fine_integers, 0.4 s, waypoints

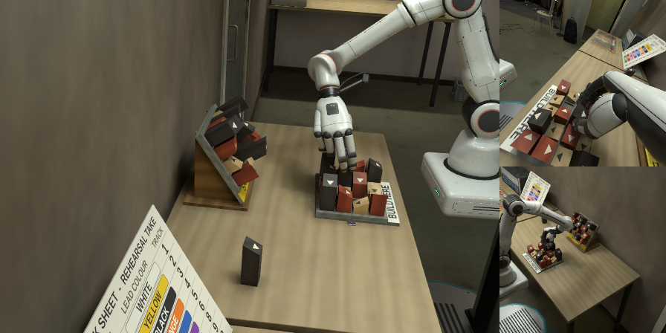R 462 89 128, -27 1 -96, 5 100 0, 33, tips 21 39 176, 34 94 178, 9 94 178, -14 61 79, -31 60 72. Base. Camera 724 1580 814, 1 -90 -44, -100 -4 6
46234,8897,12780,-686,-28687,-120,3347,2140,3909,17632,3354,9395,17771,853,9379,17797,-1398,6139,7945,-3126,5952,7228,0,0,0

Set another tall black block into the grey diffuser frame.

46264,8967,12080,-687,-28678,-114,1889,2455,7542,16352,3138,7677,17253,775,7535,17062,-1422,6105,7959,-3074,5949,7231,-8,-17,0
